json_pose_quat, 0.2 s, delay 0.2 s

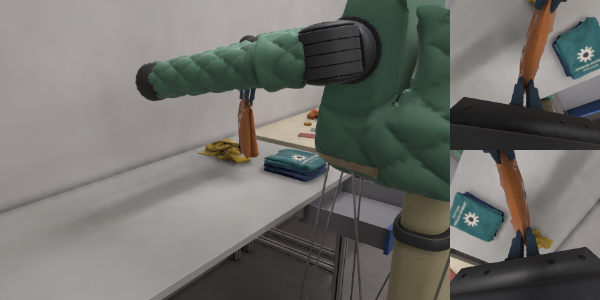R 730 -300 1137, 2 13 -99, 69 72 11, 7. L 635 -210 1136, 12 3 -99, -68 -73 -11, 7. Base. Camera -353 1113 1473, 61 -73 -31, -77 -64 0
{"right": {"position": [0.730, -0.300, 1.137], "rotation": [0.013, -0.369, -0.927, -0.065], "gripper": 0.007}, "left": {"position": [0.635, -0.210, 1.136], "rotation": [0.038, -0.928, 0.368, -0.052], "gripper": 0.007}, "base": [0.000, 0.000, 0.000]}

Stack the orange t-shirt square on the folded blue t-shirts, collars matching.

{"right": {"position": [0.719, -0.349, 1.137], "rotation": [-0.005, -0.451, -0.888, -0.089], "gripper": 0.005}, "left": {"position": [0.642, -0.244, 1.137], "rotation": [0.058, -0.888, 0.450, -0.070], "gripper": 0.006}}
